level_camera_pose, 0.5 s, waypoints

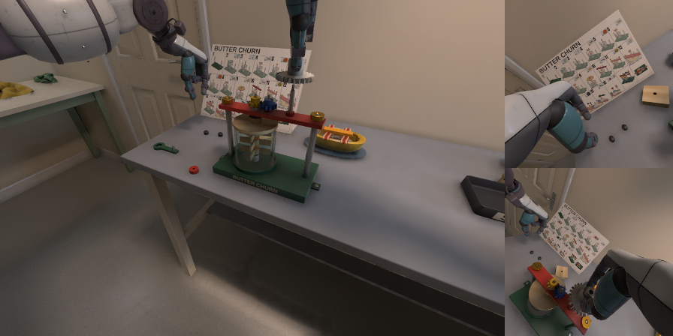R 87 70 445, 1 100 0, 17 0 99, 12, tips 22 35 153, 23 79 155, 9 56 78. L -183 212 703, 0 100 -1, -45 -1 -89, 17, tips 21 -32 153, 23 -84 155, 9 -54 93. Base. Camera 372, 0 61 79, 100 0 0
R522517361501600500517500599012t500500500i500500500m500500500 L454553426500600499455499411017t500500500i500500500m500500500 B500500500

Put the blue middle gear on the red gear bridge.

R522517361501600500517500599000t501517495i502482495 L454557426500600500455500411017
